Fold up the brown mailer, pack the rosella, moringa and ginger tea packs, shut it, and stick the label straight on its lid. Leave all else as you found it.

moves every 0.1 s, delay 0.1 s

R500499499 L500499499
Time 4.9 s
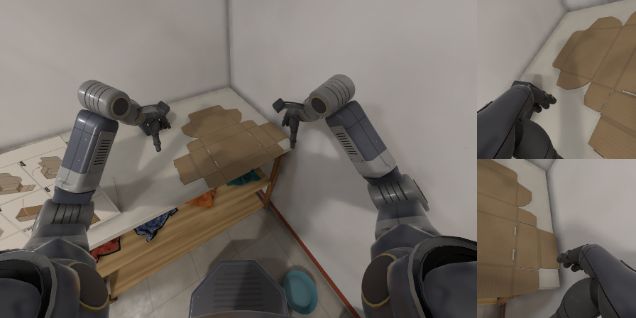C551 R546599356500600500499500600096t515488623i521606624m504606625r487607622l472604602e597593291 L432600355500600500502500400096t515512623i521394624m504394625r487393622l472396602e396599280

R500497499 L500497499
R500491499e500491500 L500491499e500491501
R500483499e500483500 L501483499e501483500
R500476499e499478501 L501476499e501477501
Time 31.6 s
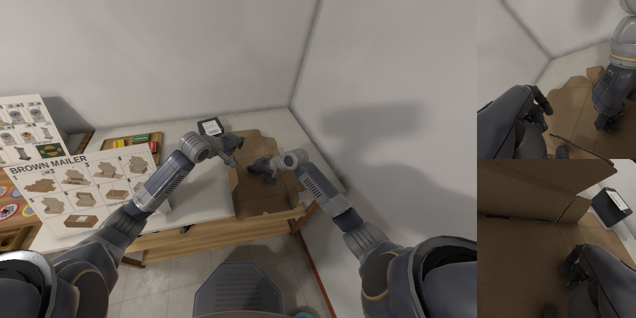C550 R524658347501600501419500559031t516515607i516579607m506543575r490540566l478539559e587621270 L499624353515597520443525421030t516485607i516422607m506456574r490460566l479461559e419618282

R500507498 L474491495499500500500
R502494497 L476484491495500503500
R507479496 L495485489492500506500
R518466498501502502500i500499500 L519499485490500507500t499500500e508482525
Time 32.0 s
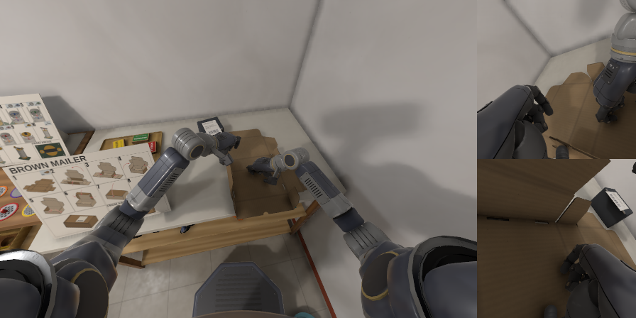C550 R524657346501600500419501559032t516515608i515580608m506543575r490540566l478539559e587621270 L494621351513598518443522421030t517485607i516422607m506456574r490460566l479461559e418617281

R528463500502504503500t500501499i500498499 L535515481490500507500
R538472504503506504500 L538527481492500507500
R545482509503507505500e514497486 L534534484494500505500
R547490513503508504500i500499500e512496488 L527541490496500503500
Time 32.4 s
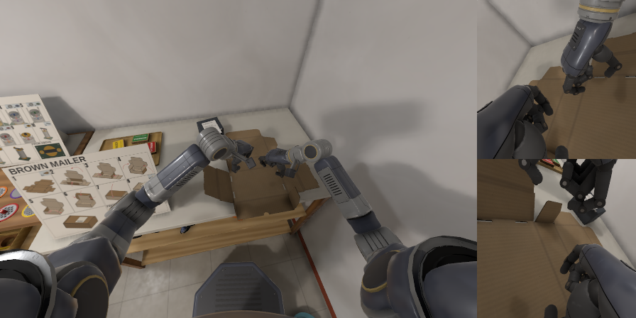C551 R535644347497600503423496563031t516515607i516579608m506543575r490540566l478539559e592619266 L504627343503600504441505419030t516484607i516422607m506456574r490460566l479461559e424612290

R547495516502509502500e510496492 L520545494498500501500
R546499518501510501500e508495497 L516545496
R545502519500511500500e508493501 L512542496
R544504520500511499500e507492504 L507534497
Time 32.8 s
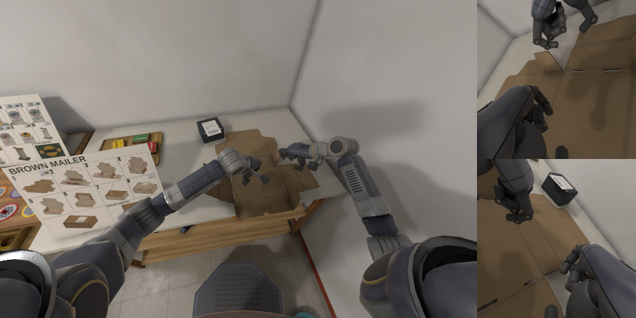C551 R558641355493600507434490574030t516516607i516578608m506543575r490540566l478539559e596618262 L515648340500600499441499419030t516484607i516422607m506456574r490460566l479461559e431617287

R545505521500511499500e507492506 L502527498
R544508520500511499500e506492507 L500521499
R541512519500511499500e504492508 L499515500
R530520515499509499500 L499509499
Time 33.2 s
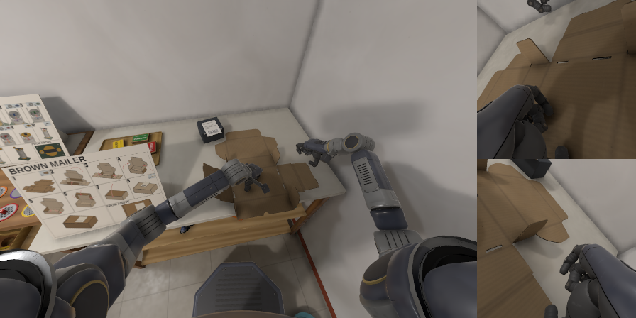C551 R579644364495600507447491585030t516516607i516578608m506543575r490540566l478539559e599614264 L517658340501600500441500419030t516484607i516422607m506456574r490460566l479461559e432621283

R518526511499507499500
R507519506499504499500 L498509500
R502507502 Lt501501501
Li500499501
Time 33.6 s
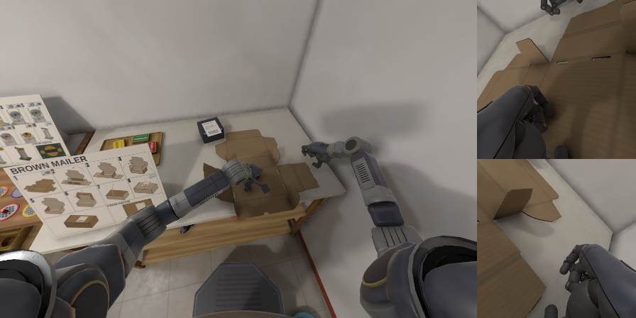C550 R586653368496600506455493589030t516516607i516578608m506543575r490540566l478539559e599614267 L517659340500600500441500419029t515484607i516422607m506456574r490460566l479461559e432621284

Lt501502501
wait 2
R499500501
R498500501
hold
